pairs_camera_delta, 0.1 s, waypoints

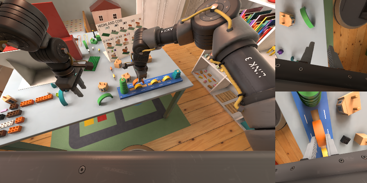R 7 -82 682, -5 46 88, -34 -84 42, 24. L -259 -4 479, 0 57 82, 0 82 -57, 36. Base. Head 0 55. Camera 623, 0 -57 -82

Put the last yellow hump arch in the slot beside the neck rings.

R: position x=-1 y=+12 z=+19 rotation rx=+0.3 ry=-0.1 rz=+0.1 grip=-24 | L: position x=+0 y=+0 z=+0 rotation rx=-0.2 ry=-0.2 rz=-0.1 | base forward=+0 left=+0 turn_left=+0.0 | head pan=-0.7 tilt=-0.2
